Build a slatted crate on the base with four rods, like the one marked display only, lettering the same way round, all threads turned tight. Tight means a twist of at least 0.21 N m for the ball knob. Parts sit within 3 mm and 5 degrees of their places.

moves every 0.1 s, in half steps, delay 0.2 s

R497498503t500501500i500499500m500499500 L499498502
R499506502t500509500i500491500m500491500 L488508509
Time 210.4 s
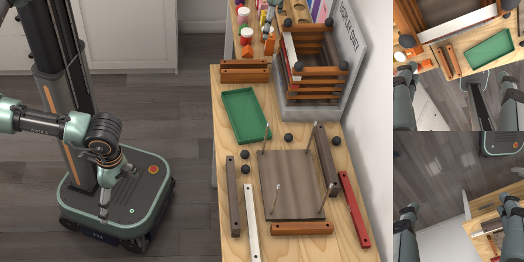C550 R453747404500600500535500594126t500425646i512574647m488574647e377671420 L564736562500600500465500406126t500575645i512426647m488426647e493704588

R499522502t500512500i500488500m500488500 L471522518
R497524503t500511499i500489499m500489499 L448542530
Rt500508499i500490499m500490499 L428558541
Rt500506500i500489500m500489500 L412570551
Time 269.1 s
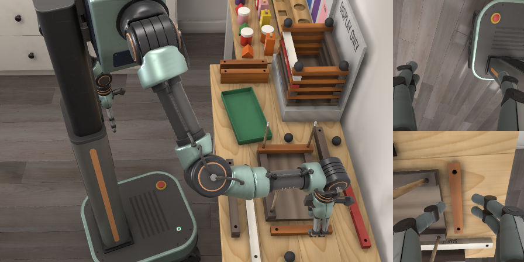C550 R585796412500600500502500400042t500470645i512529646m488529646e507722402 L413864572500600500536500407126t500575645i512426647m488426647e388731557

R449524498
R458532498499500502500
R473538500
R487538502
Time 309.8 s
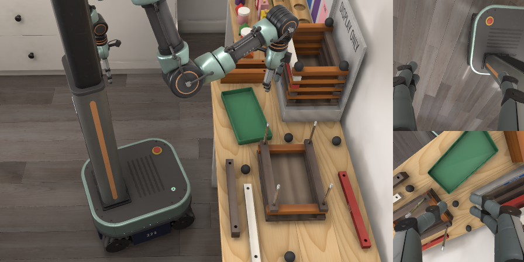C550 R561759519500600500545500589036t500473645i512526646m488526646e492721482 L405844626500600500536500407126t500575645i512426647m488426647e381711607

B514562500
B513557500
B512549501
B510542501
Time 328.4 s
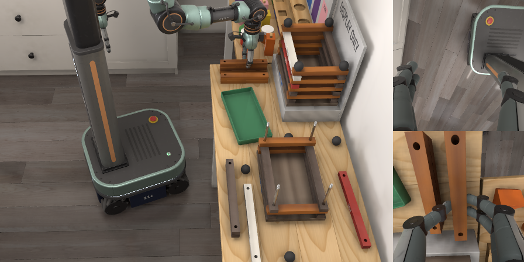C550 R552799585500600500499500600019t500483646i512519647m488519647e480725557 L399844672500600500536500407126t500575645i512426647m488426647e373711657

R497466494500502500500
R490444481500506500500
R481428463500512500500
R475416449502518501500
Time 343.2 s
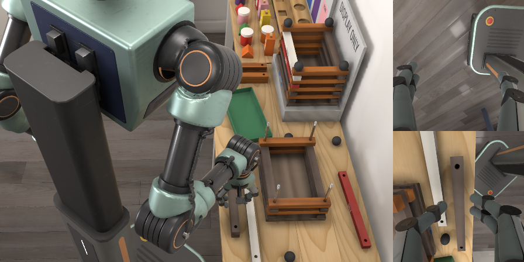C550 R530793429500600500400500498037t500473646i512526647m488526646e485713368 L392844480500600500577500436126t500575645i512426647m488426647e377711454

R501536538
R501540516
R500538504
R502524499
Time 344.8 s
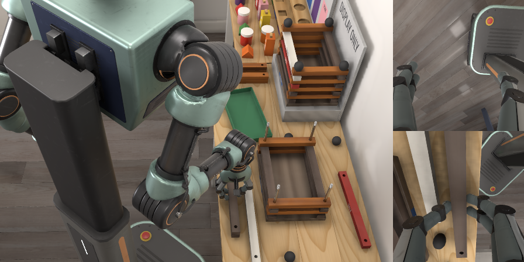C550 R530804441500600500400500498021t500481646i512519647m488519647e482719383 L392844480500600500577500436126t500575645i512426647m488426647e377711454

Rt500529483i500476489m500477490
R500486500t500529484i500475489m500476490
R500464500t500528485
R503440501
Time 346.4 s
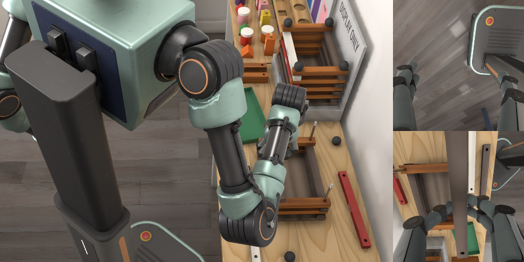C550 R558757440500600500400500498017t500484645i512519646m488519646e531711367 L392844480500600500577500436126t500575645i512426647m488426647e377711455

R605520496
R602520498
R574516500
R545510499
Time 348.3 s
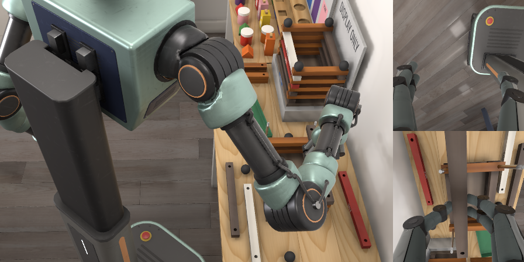C550 R587760439500600500400500498017t500484645i512519646m488519646e550702369 L392844480500600500577500436126t500575645i512426647m488426647e377711454

R519502540501500502500
R529504560500502504500
R532506568
R525508557
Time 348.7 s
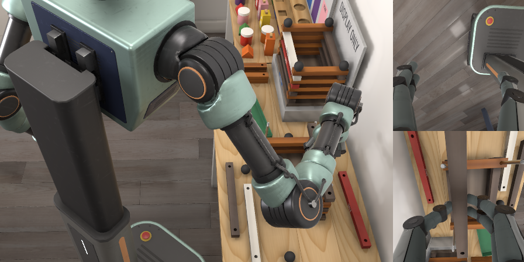C550 R589760443500600500400500498017t500484645i512519646m488519646e549707375 L392844480500600500577500436126t500575645i512426647m488426647e377711454

R514512536500500500500t500527486m500475489
R505514516
R499514503
R499514498
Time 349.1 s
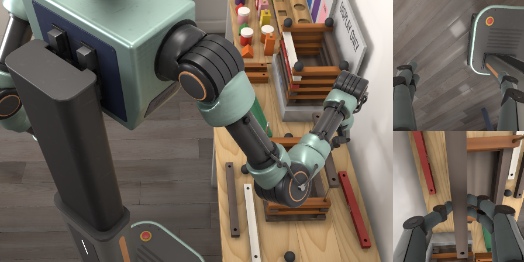C550 R595763455497600500400497499017t500484645i512519646m488519646e547714393 L392844480500600500577500436126t500575645i512426647m488426647e377711455

R499514498
R499514498
R500514500
R498514501
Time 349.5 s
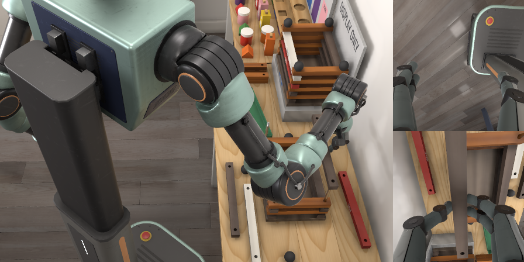C550 R595766455497600500400497499017t500484645i512519646m488519646e546715393 L392844480500600500577500436126t500575645i512426647m488426647e377711454

R498512501
R499508498
R499502498
hold
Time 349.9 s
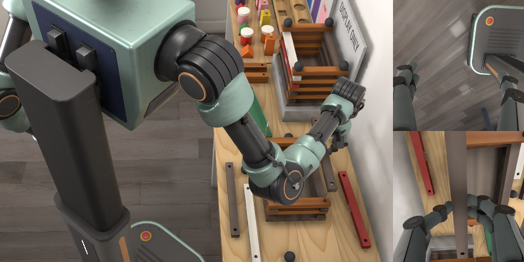C550 R595769455498600500400498499017t500484645i512519646m488519646e545716394 L392844480500600500577500436126t500575645i512426647m488426647e377711454

hold
R498492501
R497488499
R497494499
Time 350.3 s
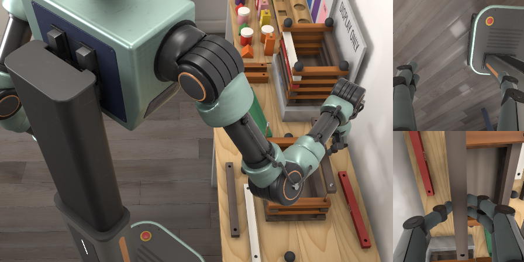C550 R595769455498600500400498499017t500484645i512519646m488519646e545716394 L392844480500600500577500436126t500575645i512426647m488426647e377711454

R498506497
R500508500
R502504503
R501498502
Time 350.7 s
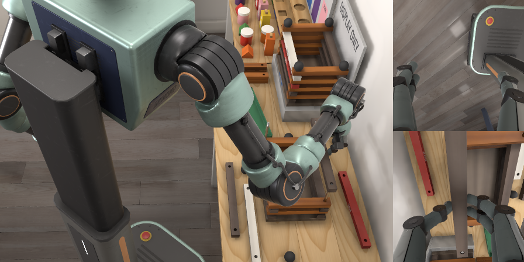C550 R595769454498600500400498499017t500484645i512519646m488519646e545716394 L392844480500600500577500436126t500575645i512426647m488426647e377711454

hold
R499498498
hold
hold
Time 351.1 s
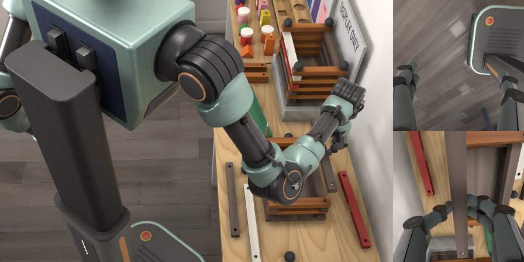C550 R595770455498600500400498499017t500484645i512519646m488519646e545716394 L392844480500600500577500436126t500575645i512426647m488426647e377711454

hold
R497512499
R497528499
R497546499
R500558500
R500556500
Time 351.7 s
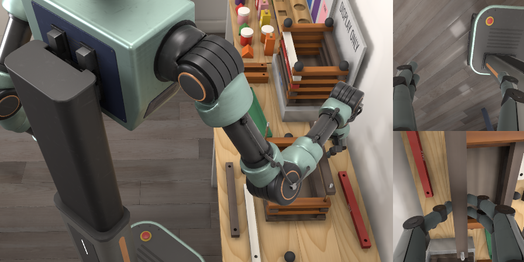C550 R595774455498600500400498499017t500484645i512519646m488519646e544717394 L392844480500600500577500436126t500575645i512426647m488426647e377711454

R500548500
R497532499
R497520499
hold
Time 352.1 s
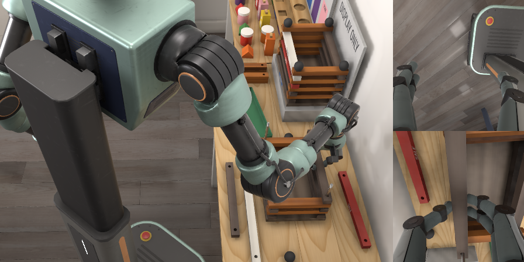C550 R595785455497600500400497499017t500484645i512519646m488519646e541718398 L392844480500600500577500436126t500575645i512426647m488426647e377711454

R500502500
hold
hold
Rt500520491i500480492m500481492
Rt500507498i500493498m500493498
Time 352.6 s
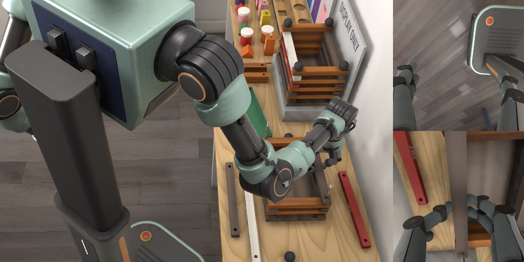C550 R595787455498600500400498499017t500484645i512519646m488519646e541719399 L392844480500600500577500436126t500575645i512426647m488426647e377711454

R499498498t500499500i500501500m500501500
Rt500498500i500502500m500502500
Rt500498499i500503500m500503500
R500496500t500497500i500504500m500504500
R500478500t500488500i500509500m500509500
R506458501t500490500i500507500m500506500
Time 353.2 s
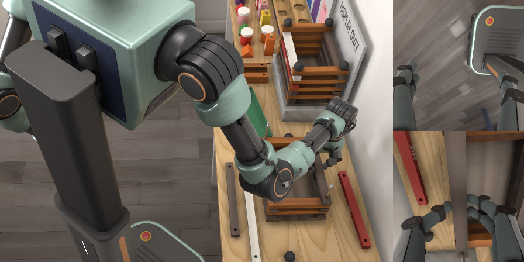C550 R595787455498600500400498499024t500481645i512522647m488522646e541719398 L392844480500600500577500436126t500575645i512426647m488426647e377711454

R520450506t500493500m500504500
R539452513
R562456519500498500500
R576460522
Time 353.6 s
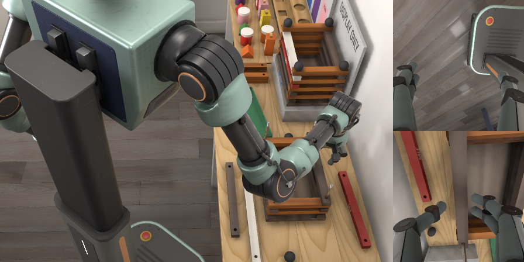C550 R598779455498600500400498499041t500471645i512529647m488528647e545717399 L392844480500600500577500436126t500575645i512426647m488426647e377711454

R572468515
R559478502
R536500479
R521518455501498497500
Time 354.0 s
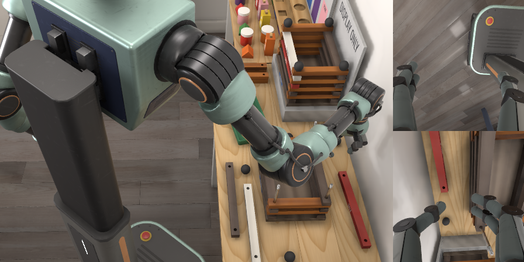C550 R611772459497600500400497498041t500470645i512529647m488529647e553713406 L392844480500600500577500436126t500575645i512426647m488426647e377711454

R513538427
R514550408501496497500
R513558396
R515562390
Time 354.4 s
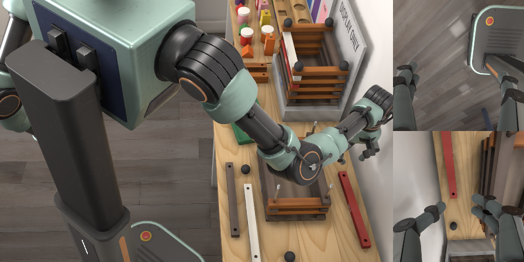C550 R617777448498600500400498497041t500470645i512529647m488529647e556710398 L392844480500600500577500436126t500575645i512426647m488426647e377711455

R513560396499498498500
R512554404499496498500
R509542425
R507528448
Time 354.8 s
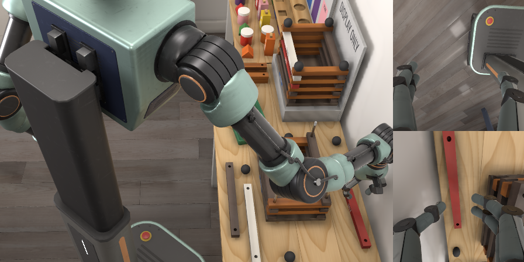C550 R620788429499600500400499495041t500470645i512529647m488529647e555708389 L392844480500600500577500436126t500575645i512426647m488426647e377711454

R503516472
R502506484
Rt500499500
R501500497500500500500
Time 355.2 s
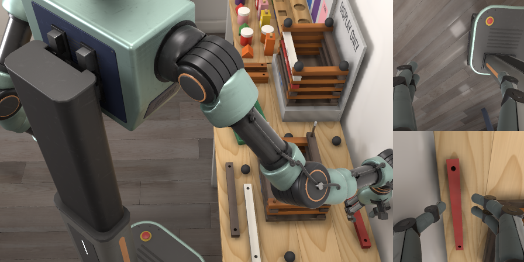C550 R622796417499600500400499494041t500471645i512529647m488529647e556707386 L392844480500600500577500436126t500575645i512426647m488426647e377711454

hold
R500498500500500500500t500498500
hold
hold
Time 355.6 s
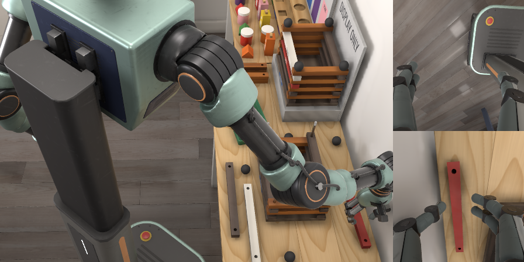C550 R622796416500600500400500493041t500471645i512529647m488529647e555707385 L392844480500600500577500436126t500575645i512426647m488426647e377711455

R499502520
R498510542
R497516562
R497520569
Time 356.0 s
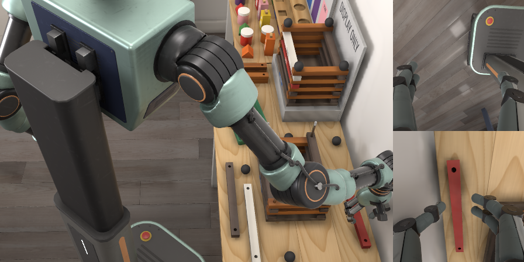C550 R622797418500600500400500493042t500470645i512529647m488529647e555707386 L392844480500600500577500436126t500575645i512426647m488426647e377711455

R497528557
R496536538t500499501
R498538518
R497536507
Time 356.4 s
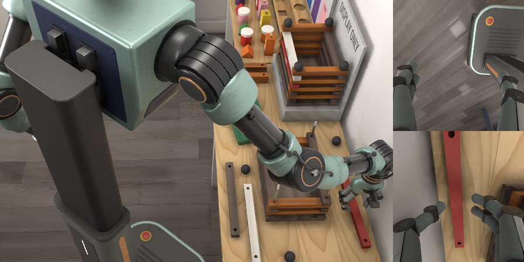C550 R621803431500600500400500494043t500469646i512529647m488529647e556710401 L392844480500600500577500436126t500575645i512426647m488426647e377711454

R498522501t500501500
Rt500501499
hold
hold
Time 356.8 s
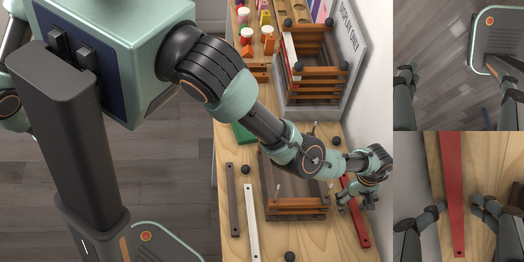C550 R621808432500600500400500493043t500469646i512529647m488529647e557709407 L392844480500600500577500436126t500575645i512426647m488426647e377711454

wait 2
R499496498
hold
R499498498
hold
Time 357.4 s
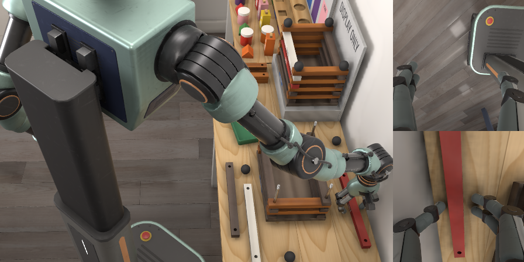C550 R621808432500600500400500493042t500470645i512529647m488529647e557709407 L392844480500600500577500436126t500575645i512426647m488426647e377711454

hold
Rt500504500i500495500m500496500
Rm500495500
Rt500505500i500495500m500495500
Rt500504500i500495500m500495500
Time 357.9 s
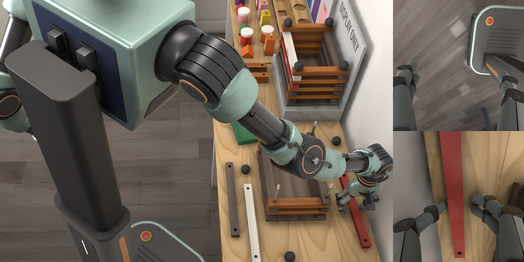C550 R621808432500600500400500493041t500470645i512528647m488528647e557709407 L392844480500600500577500436126t500575645i512426647m488426647e377711454

Rt500504500i500495500m500495500
Rt500504500i500495500m500495500
Rt500504500i500495500m500495500
Rt500504500i500495500m500495500
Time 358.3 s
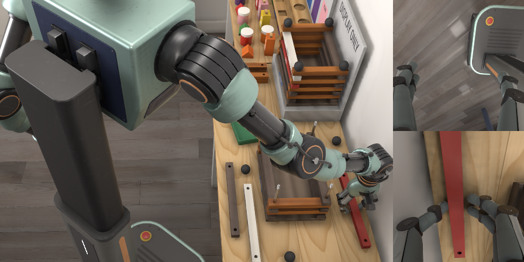C550 R621808432500600500400500493027t500476645i512521647m488521647e557709407 L392844480500600500577500436126t500575645i512426647m488426647e377711454

Rt500505500i500495500m500495500
Rt500501500i500499500m500499500
Rt500512496i500491497m500492497
R499498498t500523489i500483492m500483492
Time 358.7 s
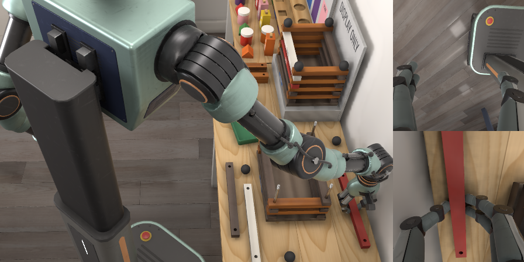C550 R621808432500600500400500493021t500479646i512517647m488517647e557709407 L392844480500600500577500436126t500575645i512426647m488426647e377711454

R499494498t500530484i500477489m500477489
R499474498t500528485
R497450499t500528485i500476489m500477489
R493422500m500477490
R487404501
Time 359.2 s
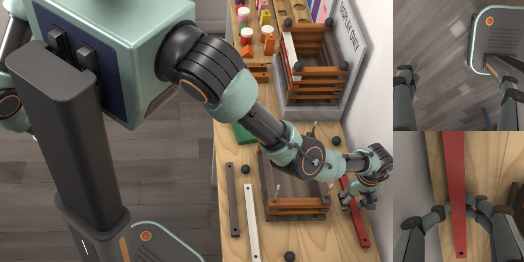C550 R621805432500600500400500493018t500482645i512516646m488516646e556710402 L392844480500600500577500436126t500575645i512426647m488426647e377711454

R475390502
R461386506
R454386506
R454386506501502502500
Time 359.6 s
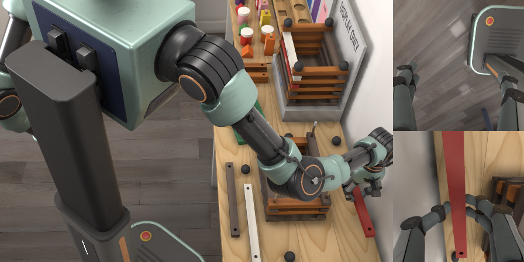C550 R619788432500600500400500494018t500482645i512516646m488516646e554709390 L392844480500600500577500436126t500575645i512426647m488426647e377711454

R455400508
R455422508
R448452508
R434474509498502501500
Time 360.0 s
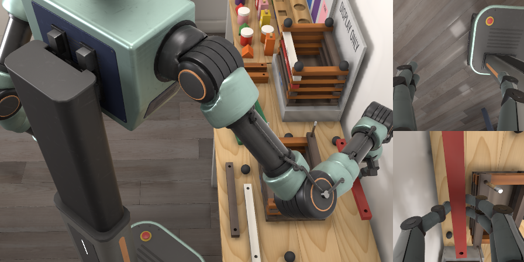C550 R608764433500600500400500494017t500482645i512516646m488516646e557699372 L392844480500600500577500436126t500575645i512426647m488426647e377711454

R411490513
R389496517500504500500
R375498517
R377498516501502502500
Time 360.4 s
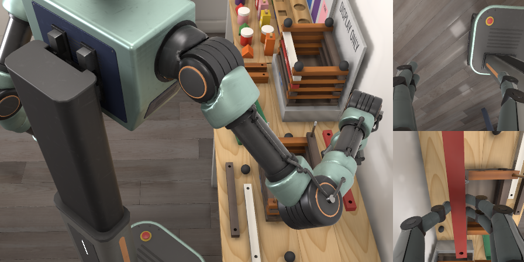C550 R596760435500600499400500495017t500482645i512516646m488516646e555697368 L392844480500600500577500436126t500575645i512426647m488426647e377711454

R397498514501502502500
R430498510
R457500507
R477500505
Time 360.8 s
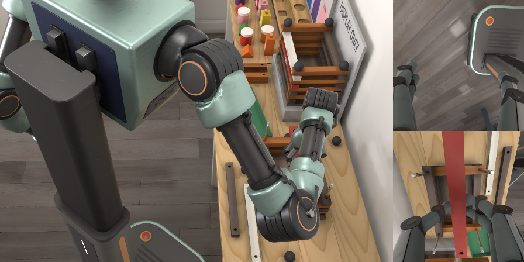C550 R572759438500600500400500497017t500482645i512516646m488516646e544703364 L392844480500600500577500436126t500575645i512426647m488426647e377711454

R489500502
hold
hold
hold
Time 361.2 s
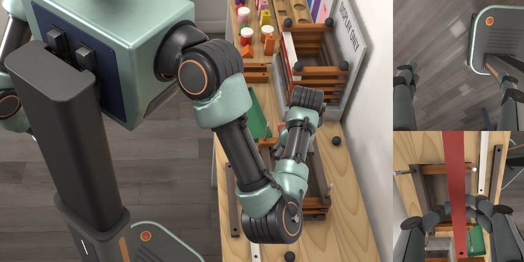C550 R566760439500600500400500497017t500482645i512516646m488516646e538707365 L392844480500600500577500436126t500575645i512426647m488426647e377711454

hold
R499498503
hold
R499500503
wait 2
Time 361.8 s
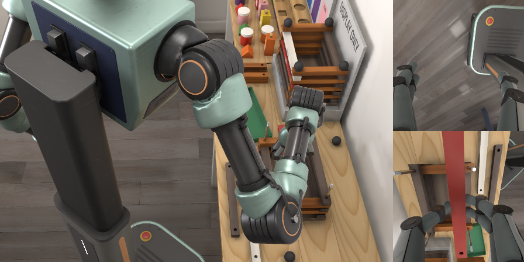C550 R566759439500600500400500497017t500482645i512516646m488516646e538707365 L392844480500600500577500436126t500575645i512426647m488426647e377711454

R489500519500502500500
R478504540501502502500
R467506560499502503500
R465506563
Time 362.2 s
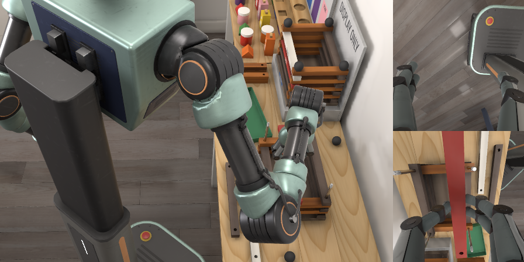C550 R566760440500600500400500498017t500482645i512516646m488516646e536709367 L392844480500600500577500436126t500575645i512426647m488426647e377711454

R468508554499500503500
R481512534
R493514514
R498516501
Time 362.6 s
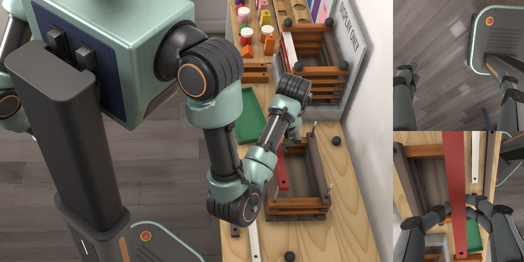C550 R559762452498600500400498499017t500482645i512516646m488516646e521723386 L392844480500600500577500436126t500575645i512426647m488426647e377711454

R501516497
R499516498
R500514500
R500514500
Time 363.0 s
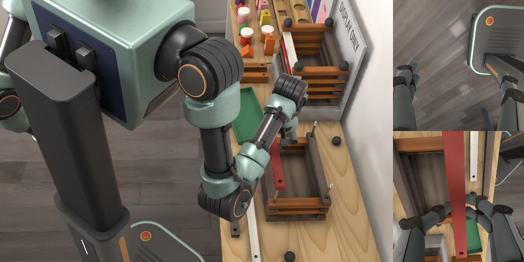C550 R558765454497600500400497499017t500482644i512516646m488516646e517724389 L392844480500600500577500436126t500575645i512426647m488426647e377711454

R500514500
R500514500
hold
R500502500
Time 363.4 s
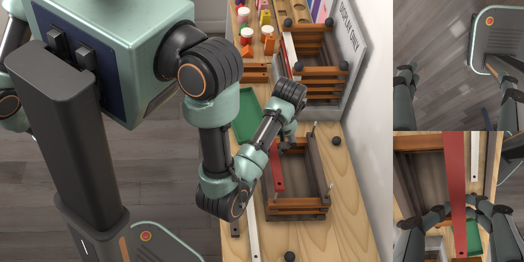C550 R558769454497600500400497499017t500482644i512516646m488516646e516724389 L392844480500600500577500436126t500575645i512426647m488426647e377711454

hold
hold
R500512500
R500530500
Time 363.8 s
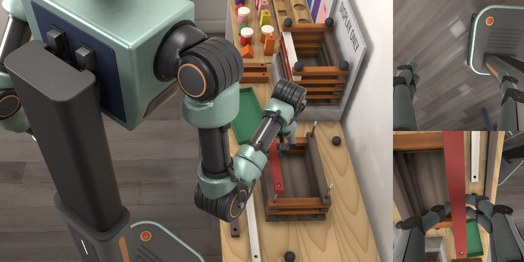C550 R558769454497600500400497499017t500482644i512516646m488516646e515724389 L392844480500600500577500436126t500575645i512426647m488426647e377711454

R500548500
R500560500
R500558500
R500548500
